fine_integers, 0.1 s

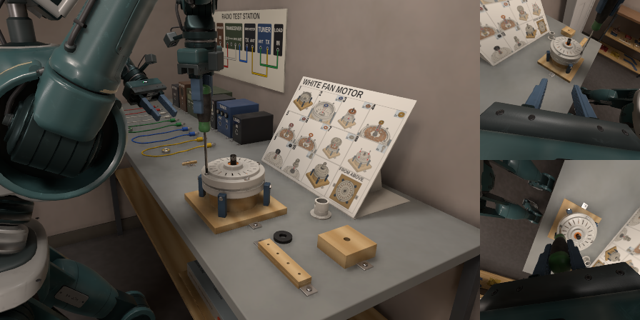R 339 -15 263, 0 1 -100, 78 63 1, 29. L 324 230 193, 33 -77 -55, -92 -40 1, 48. Base. Camera 50 -731 436, 44 82 -36, 88 -47 0
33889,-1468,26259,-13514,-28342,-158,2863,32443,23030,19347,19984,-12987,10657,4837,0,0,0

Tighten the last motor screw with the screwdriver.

33840,-1555,26060,-14178,-28012,114,124,32471,23019,19348,19986,-12987,10654,4837,2,24,0
